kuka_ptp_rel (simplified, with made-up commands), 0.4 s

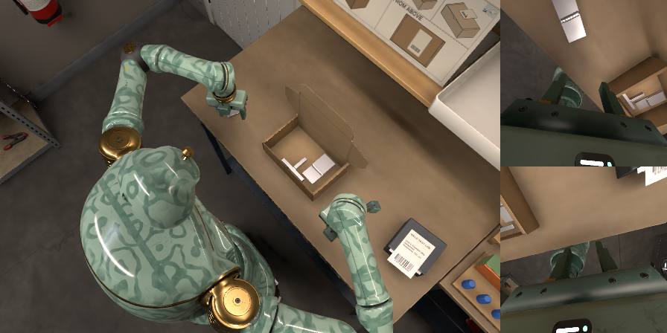R joints 76 56 -59 127 140 -137 119, 388 -243 150, -2 0 -100, 0 -100 0, 45. L joints 83 58 -70 128 131 -125 151, 391 241 140, 1 0 -100, 64 -77 1, 62. Torso joints 308. Base. Camera 178 -335 1225, 13 34 -93, 79 -61 -12

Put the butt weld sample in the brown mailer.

R: PTP_REL {A1 -0.05, A2 0.08, A3 0.06, A4 0.06, A5 -0.01, A6 0.03, A7 -0.05}
L: PTP_REL {A1 0.06, A2 -0.03, A3 -0.04, A4 0.06, A5 0.03, A6 -0.02, A7 0.11}
SET_base({forward 4.5, left -10.8, turn_left 2.22})
